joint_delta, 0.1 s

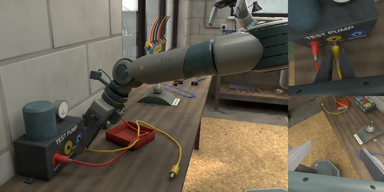R joints 85 29 -39 114 -63 88 19, 455 -4 389, -15 71 -68, 94 -11 -33, 128. L joints 60 103 -76 88 78 -46 -165, 443 880 56, 41 35 -84, 38 -90 -19, 17. Torso joints 634. Camera -134 1295 438, 61 -73 -31, -76 -64 1

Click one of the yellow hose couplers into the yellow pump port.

L502476516467508477479483
